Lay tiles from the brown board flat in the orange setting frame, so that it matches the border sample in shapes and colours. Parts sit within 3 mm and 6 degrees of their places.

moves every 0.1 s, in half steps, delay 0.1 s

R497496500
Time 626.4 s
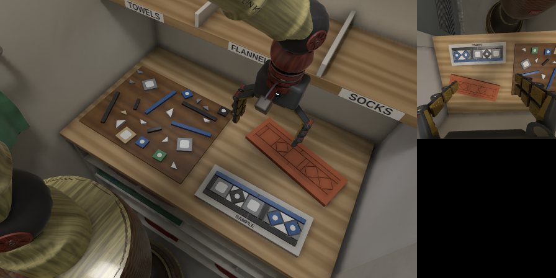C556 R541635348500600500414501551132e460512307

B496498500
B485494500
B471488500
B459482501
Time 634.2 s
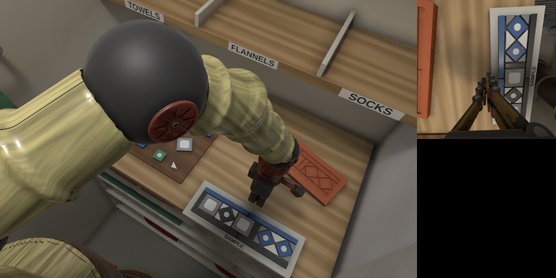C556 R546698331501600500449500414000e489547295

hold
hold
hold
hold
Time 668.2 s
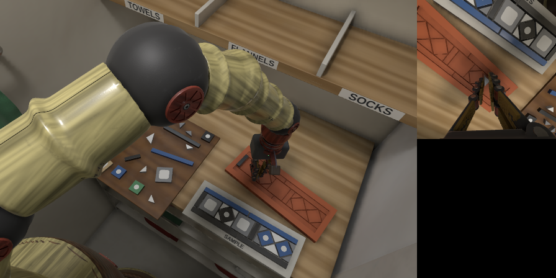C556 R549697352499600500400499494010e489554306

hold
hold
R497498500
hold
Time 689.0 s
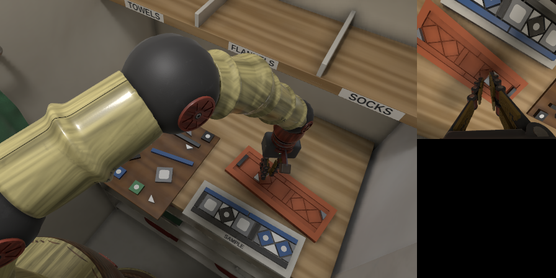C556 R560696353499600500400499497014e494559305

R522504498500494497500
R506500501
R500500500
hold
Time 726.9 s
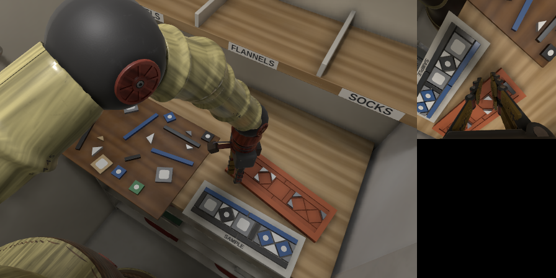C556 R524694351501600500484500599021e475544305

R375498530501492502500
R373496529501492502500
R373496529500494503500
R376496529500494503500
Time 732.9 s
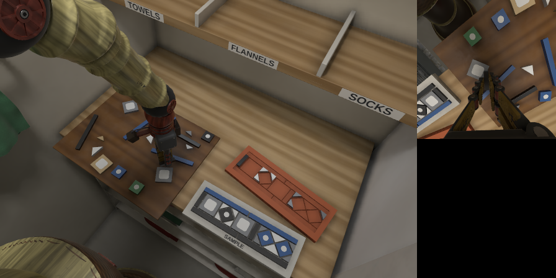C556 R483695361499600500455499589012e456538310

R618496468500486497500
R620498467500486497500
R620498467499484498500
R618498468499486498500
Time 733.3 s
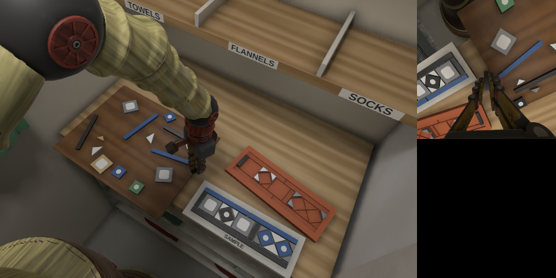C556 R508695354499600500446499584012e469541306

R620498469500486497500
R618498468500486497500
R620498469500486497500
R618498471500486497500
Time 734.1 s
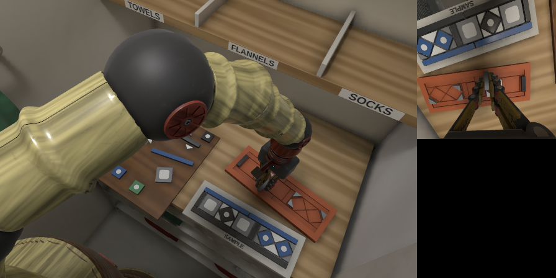C556 R559695341499600501430499571012e495555298

R573506482499490498500
R545506489
R521504494
R506502498500498497500
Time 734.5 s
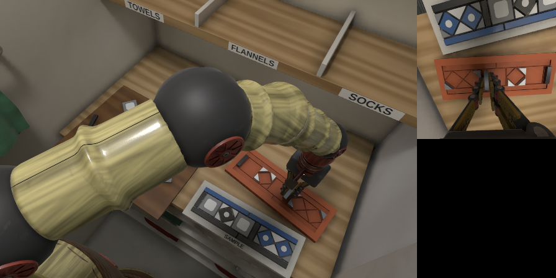C556 R573697337498600500426499567012e501561297

R499500498500498497500
R499500498500500497500
hold
R497496500
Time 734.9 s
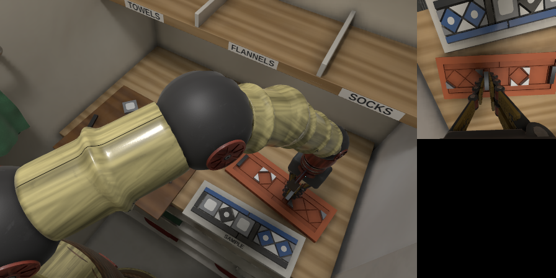C556 R573698337500600500425500567012e501562297

hold
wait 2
R496496501
R494496499
R494496499
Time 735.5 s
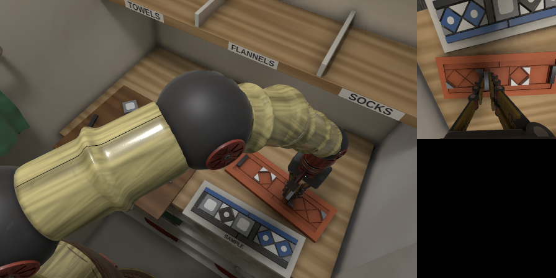C556 R573698337500600500425500567012e501562297

hold
hold
R497500500
R496506498
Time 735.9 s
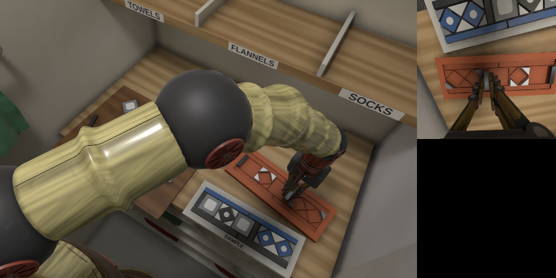C556 R573698337500600500426500567012e501562297

R496508498
R497504500
R497500500
hold
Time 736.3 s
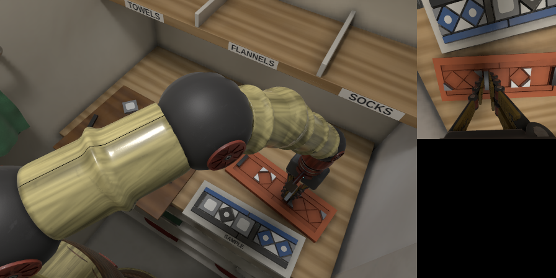C556 R573700337500600500426500567012e501563298

hold
hold
R497496500500500500505
hold
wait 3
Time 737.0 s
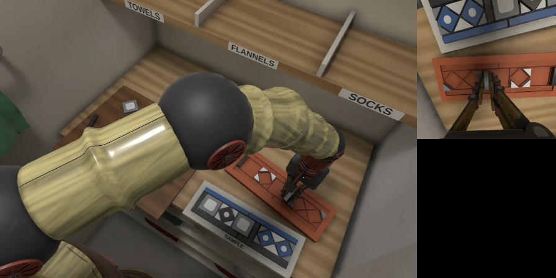C556 R573700337500600500426500567014e501563298

hold
hold
hold
R499488498
R494480499
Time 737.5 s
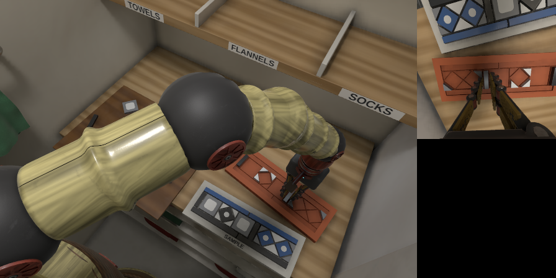C556 R573700337500600500426500567017e501563297

R478472508
R456472518500500500506
R425478535
R399488547
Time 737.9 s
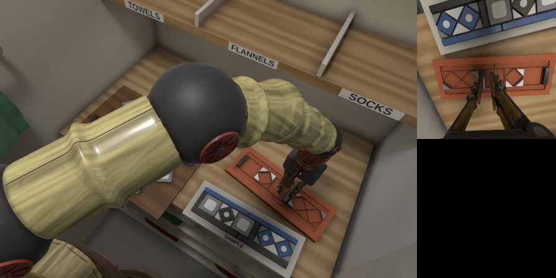C556 R567695340500600500426500567017e495556299

R382496552
R379496555
R378496556
R378496556
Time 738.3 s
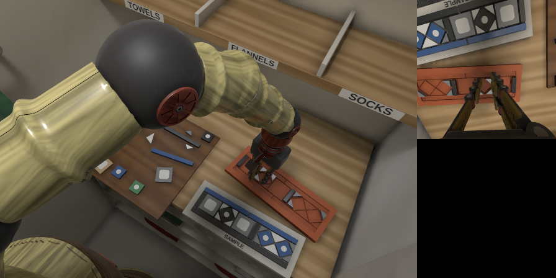C556 R542695352501600500425501567023e482549306

R378496556
R378498556
R379496555
R379496555501502502500
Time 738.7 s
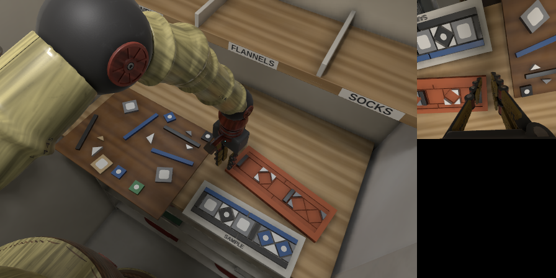C556 R517695364501600500425501567023e469545312

R379496555
R379496558
R381498556500500503500
R381498556
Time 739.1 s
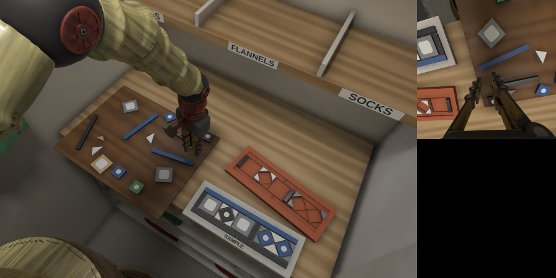C556 R491694376501600500426501567023e455543319

R381496556
R381496556
R384498554
R390502551
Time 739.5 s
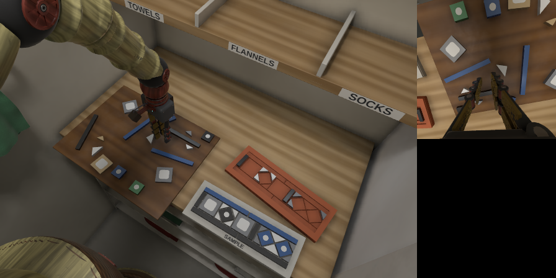C556 R465695388501600499426501567023e442544326

R406506546
R425508535501502502500
R452508524
R475508510
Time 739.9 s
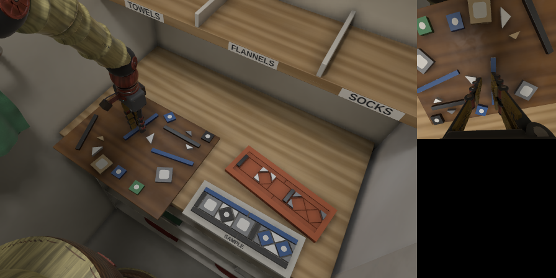C556 R446696397501600500427501568023e433547331

R491504502
R499500498
hold
R502498499
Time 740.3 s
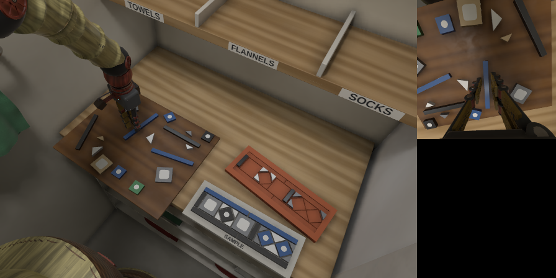C556 R444698398500600500427500568023e433547331

hold
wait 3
R502496496
R503496495
hold
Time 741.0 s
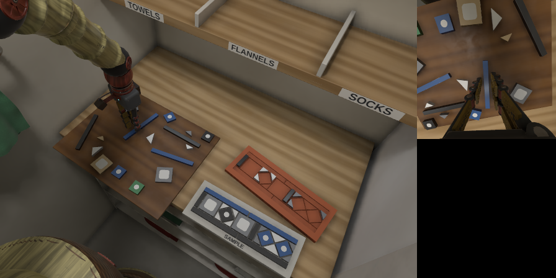C556 R445698398500600500427500568023e433547331

hold
hold
R502508499
R503518500
R502520499
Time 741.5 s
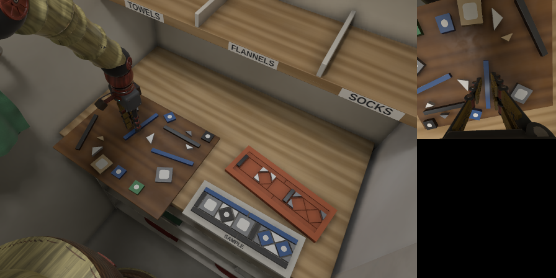C556 R445700398500600500427500568023e433549332

R502512499
R500504497
hold
hold
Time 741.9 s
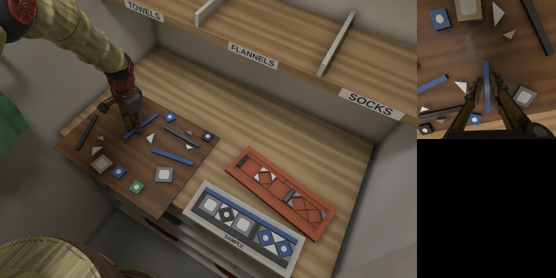C556 R445703398500600500427500568023e433551333

R500496497500500500488
hold
hold
hold
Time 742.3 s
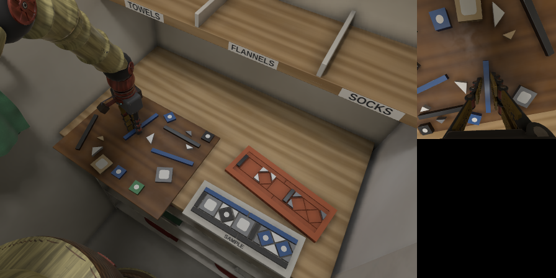C556 R445703398500600500427500568016e433551333

hold
hold
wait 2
R500484497
R505472496
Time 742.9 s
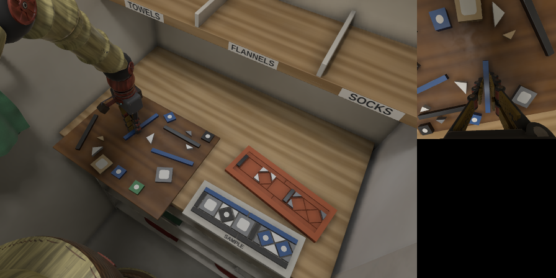C556 R445702398500600500427500568014e433550333

R521460494500508500500
R543460486500518500500
R578470475500532500500
R604484466500542500500
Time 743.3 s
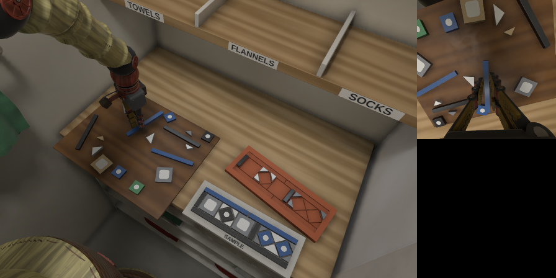C556 R454695396500600500436500577014e438545329

R622494462500548500500
R626498461500552500500
R626498461499554498500
R625496463499552498500
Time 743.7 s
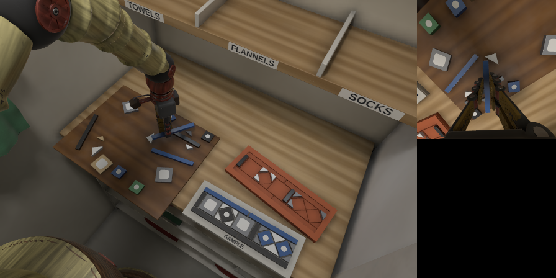C556 R480695388499600500469500595014e452546324

R626494464500552497500
R627496463500552497500
R628498460499552498500
R629498462499552498500
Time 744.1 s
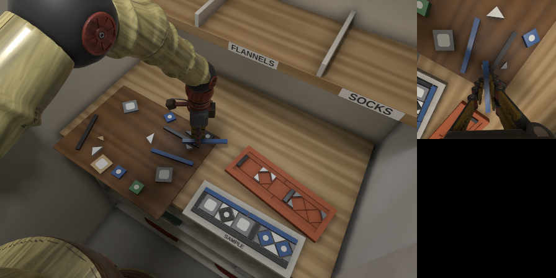C556 R504694381499600500502500600014e463548321

R627498463500552497500
R626496464500552497500
R625498463500552497500
R619500465499550498500
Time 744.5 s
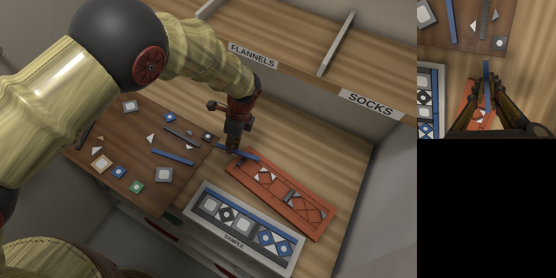C556 R535695373499600500544500590014e480555316

R601504469499542498500
R579506477500532497500
R550506485500522497500
R525504493500512497500
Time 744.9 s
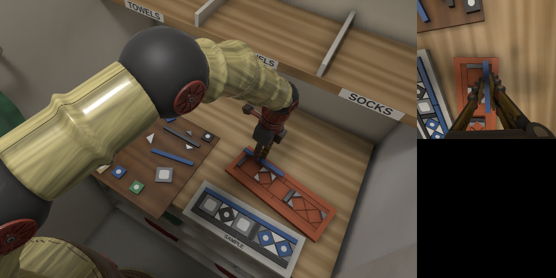C556 R553697367499600500565501576014e490561313

R506502498
R497502500
hold
hold
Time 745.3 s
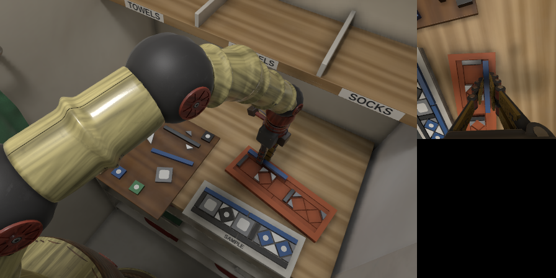C556 R554698367500600500566500575014e491562313

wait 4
R496496501
hold
R496496501
hold
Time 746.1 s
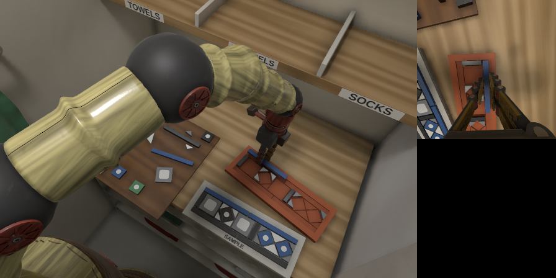C556 R553698367500600500566500575014e490562313

hold
R496504498
R497512497
R497516497
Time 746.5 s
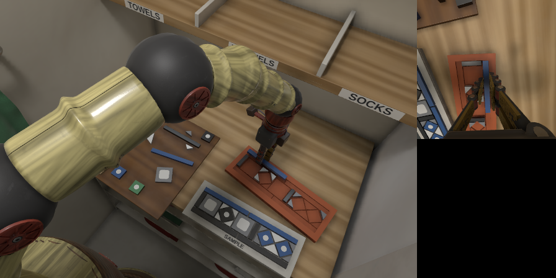C556 R553699367499600500566500575014e491563313

R499510498
hold
R496498498
hold
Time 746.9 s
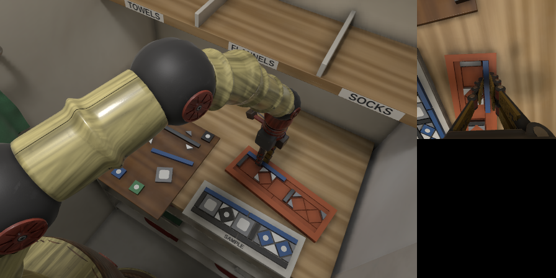C556 R553701367500600500566500575014e491564314

hold
R497496500500500500510
R497496500500500500505
hold
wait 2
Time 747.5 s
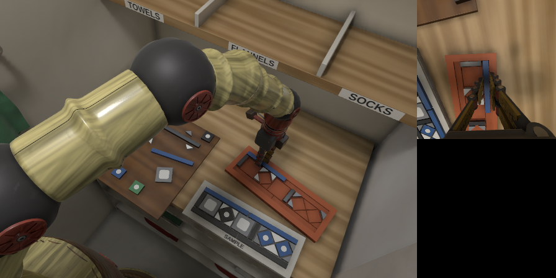C556 R553701367500600500566500575019e491564314

hold
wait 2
R497486500
R494476499
R481466508499496498500
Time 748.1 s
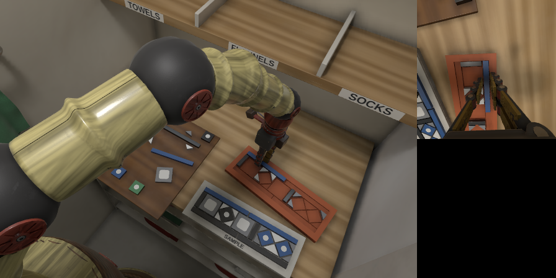C556 R553700367500600500566500575019e491564314

R460464517499490498540
R430472531500484500540
R406486543500478500540
R394494550500472500540
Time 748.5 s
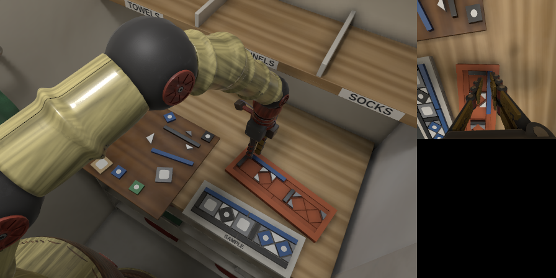C556 R540694374500600500558500582020e482557316

R390496551500470500540
R388496553501472502540
R388496553500472503500
R390496551500472503500
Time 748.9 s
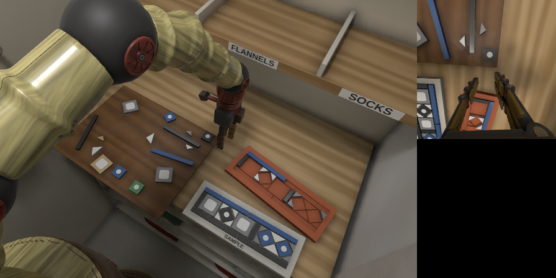C556 R516694385500600500539500592051e470553322

R388498550501472502500
R390496551501472502500
R390496551501470502500
R390498551501472502500
